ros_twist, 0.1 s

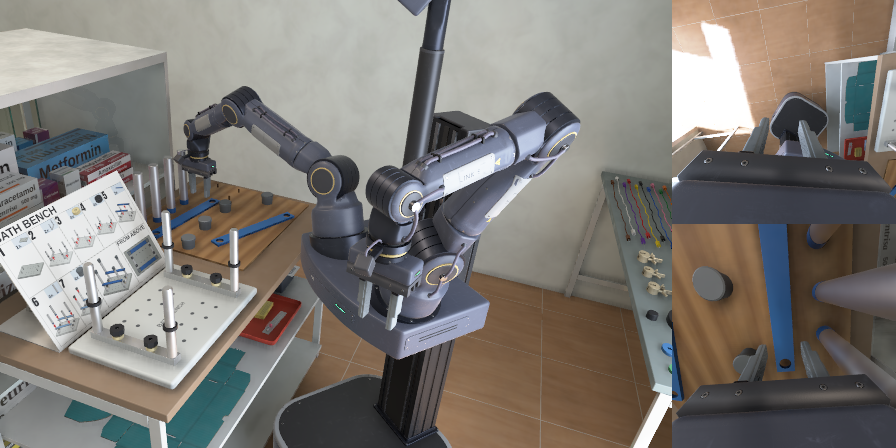R 241 -758 798, 0 0 -100, 54 -84 0, 48. L 296 337 1064, 0 0 -100, 43 -90 0, 42. Base. Camera 765 898 1618, -48 -74 -47, -86 51 8

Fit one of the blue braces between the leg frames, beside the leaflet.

right_twist: {linear: {x: 0.005, y: 0.008, z: -0.141}, angular: {x: 0.00, y: 0.00, z: 0.00}}
right_gripper: {position: 0.048}
left_twist: {linear: {x: 0.000, y: 0.000, z: 0.000}, angular: {x: 0.00, y: 0.00, z: 0.00}}
left_gripper: {position: 0.042}
cmd_vel: {linear: {x: 0.000, y: 0.000}, angular: {z: 0.00}}
